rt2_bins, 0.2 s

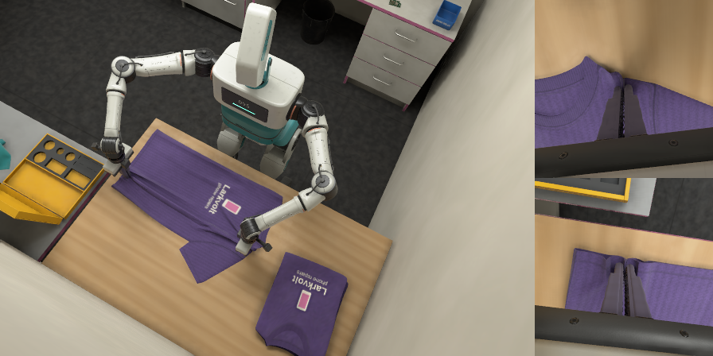R 525 -358 815, 1 0 -100, -100 -1 -1, 4. L 547 255 815, 0 0 -100, 100 0 0, 3. Base. Camera 941 413 2456, -39 -13 -91, -47 88 8

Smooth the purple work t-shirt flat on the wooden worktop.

0 127 128 129 128 128 128 255 126 128 129 128 128 128 252 128 128 128
